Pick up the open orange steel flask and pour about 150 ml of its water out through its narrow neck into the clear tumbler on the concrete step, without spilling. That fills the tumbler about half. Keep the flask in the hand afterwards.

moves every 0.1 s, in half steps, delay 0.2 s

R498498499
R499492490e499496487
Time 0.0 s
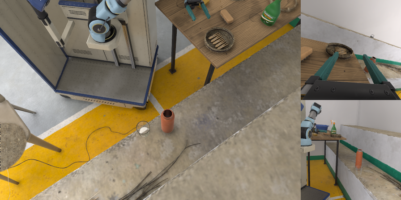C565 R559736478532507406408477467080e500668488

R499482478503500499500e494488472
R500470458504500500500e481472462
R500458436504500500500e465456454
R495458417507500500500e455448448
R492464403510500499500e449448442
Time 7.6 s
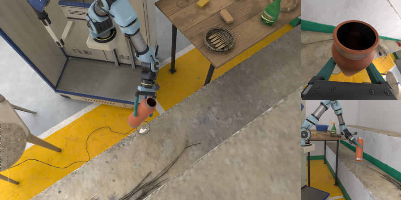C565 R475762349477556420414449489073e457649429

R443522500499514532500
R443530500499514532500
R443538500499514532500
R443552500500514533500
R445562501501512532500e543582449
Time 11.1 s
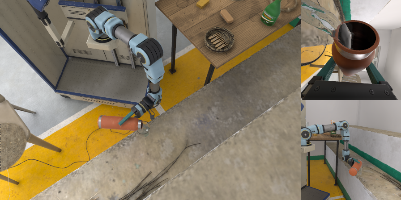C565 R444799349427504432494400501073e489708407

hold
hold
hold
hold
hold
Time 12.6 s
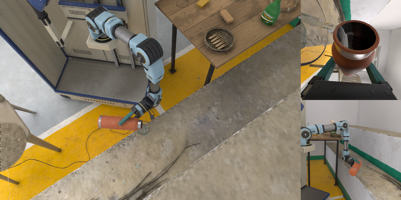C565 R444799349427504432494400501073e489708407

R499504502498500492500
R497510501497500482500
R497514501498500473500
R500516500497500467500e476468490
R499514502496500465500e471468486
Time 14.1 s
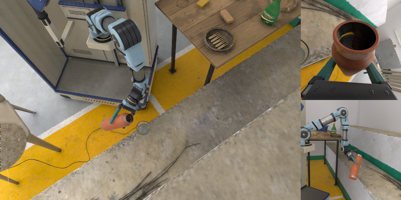C565 R438794350447549431424436513073e463672406

R481482504493504465500e442458506
R486484503493506465500e442464506
R492488502493506465500e443472504
R497490501493504465500e445478501
R506496501493502465500e447486498
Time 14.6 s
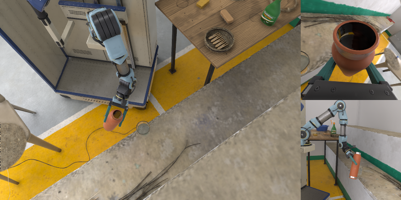C565 R433790350463561430408467519073e446662407

R512498500492502467500
R514500500494500475500
R513498499496500483500
R507500500496500491500
R504498500498500496500
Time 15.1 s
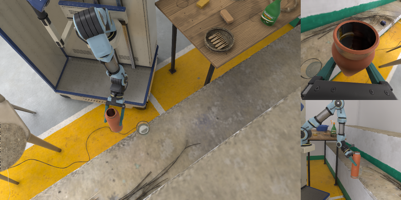C565 R435790350481565426403496522073e435660406

hold
hold
hold
hold
R499496502501500498500
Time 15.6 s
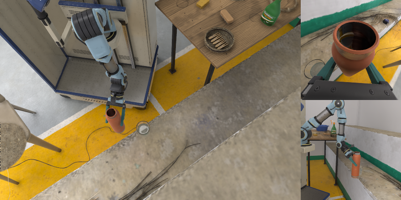C565 R436790350482564425403499522073e434661405

hold
hold
hold
hold
hold
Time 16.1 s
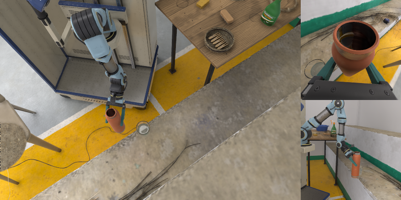C565 R436790350483565426402500522073e434660405

hold
hold
hold
hold
hold
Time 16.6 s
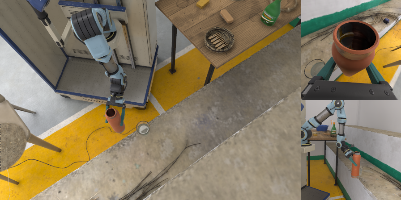C565 R436790350483565426403500522073e434660405

hold
hold
hold
hold
hold
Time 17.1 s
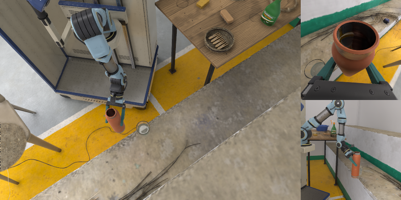C565 R436790350483565426403500522073e434660405

done
